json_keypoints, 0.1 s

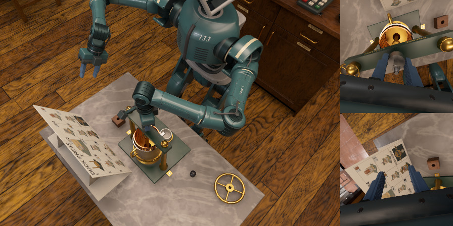R 511 -241 269, 49 -1 -87, -85 20 -49, 50. L 494 123 286, 0 0 -100, -49 -87 0, 34. Base. Camera 782 502 1178, -38 -34 -86, -72 70 4
{"right": {"points": [452.1, -240.4, 373.7, 541.4, -248.3, 286.5, 481.4, -234.4, 252.3]}, "left": {"points": [493.6, 122.6, 405.9, 480.7, 99.4, 285.9, 507.0, 146.0, 286.0]}, "base": [0.0, 0.0, 0.000]}

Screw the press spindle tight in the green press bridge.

{"right": {"points": [452.0, -240.8, 373.6, 541.3, -248.6, 286.4, 481.3, -234.7, 252.2]}, "left": {"points": [494.1, 121.8, 405.9, 474.2, 108.2, 285.9, 514.5, 135.4, 286.0]}, "base": [-0.1, 0.0, 0.000]}
